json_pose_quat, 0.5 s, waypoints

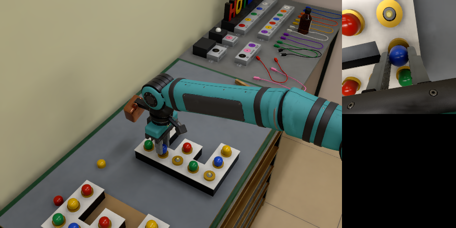R 825 -1 88, 0 0 -100, -7 100 0, 27. Camera 309 613 927, 46 -59 -66, -80 -60 -2
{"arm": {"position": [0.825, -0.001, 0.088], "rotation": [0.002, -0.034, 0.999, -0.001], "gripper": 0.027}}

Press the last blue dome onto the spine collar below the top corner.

{"arm": {"position": [0.826, -0.001, 0.072], "gripper": 0.015}}
